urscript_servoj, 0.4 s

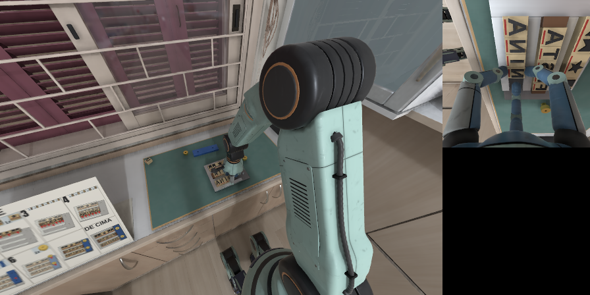R joints 2 19 124 0 25 28, 368 -17 44, 1 -1 -100, 87 -49 1, 29, tips 0 -24 146, 20 13 147, -17 10 145. Torso joints 188. Base. Camera 49 178 685, 60 -26 -75, -40 -92 0
servoj([0.0362, 0.3319, 2.1712, -0.0084, 0.4429, 0.4873])
rq_move(203)
set_thumb([0.000, -0.024, 0.146])
set_index([0.020, 0.013, 0.147])
set_middle([-0.017, 0.010, 0.145])
set_torso([0.188])
set_base([0.000, 0.000, 0.0000])

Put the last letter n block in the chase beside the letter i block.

servoj([0.0345, 0.3196, 2.1748, -0.0071, 0.4496, 0.4882])
rq_move(187)
set_thumb([0.000, -0.029, 0.147])
set_index([0.025, 0.015, 0.147])
set_middle([-0.022, 0.013, 0.145])
set_base([0.000, 0.000, 0.0001])
